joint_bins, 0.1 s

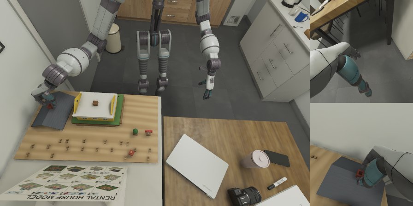R joints 3 25 31 105 -10 -96 84, 408 -731 848, 19 -6 -98, -34 -94 -1, 21, tips 21 29 153, 23 87 155, 8 54 93. L joints -25 28 6 109 29 -46 6, 304 390 620, -14 -9 -99, -99 -3 15, 119, tips 22 14 152, 30 -130 154, 6 -130 154. Torso joints 556. Base. Camera 964 -267 1661, -49 17 -85, 20 98 8

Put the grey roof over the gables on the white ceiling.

128 128 128 127 128 129 128 35 128 131 128 128 125 128 128 128 128 128 128 128 128 128 128 128 255 128 128 128 128 128 128 128 128 128 128 128 128 128
